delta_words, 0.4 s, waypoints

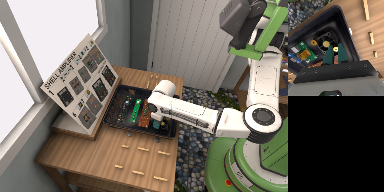R 114 724 506, 0 100 1, -48 1 -88, 17. Base. Camera 778, 5 72 69, 100 -7 0

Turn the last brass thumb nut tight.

R away 1 cw 52 tipleft 1 close 9 B500500500
